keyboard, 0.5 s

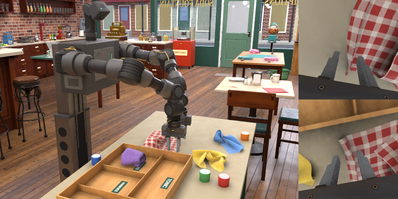R 117 621 1341, 0 100 0, -93 0 36, 36. L 167 619 1501, 0 100 0, -97 0 23, 37. Base. Camera 657, 0 26 96, 100 0 0

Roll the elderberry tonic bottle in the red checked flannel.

R> f20 L> a4 f20 w2
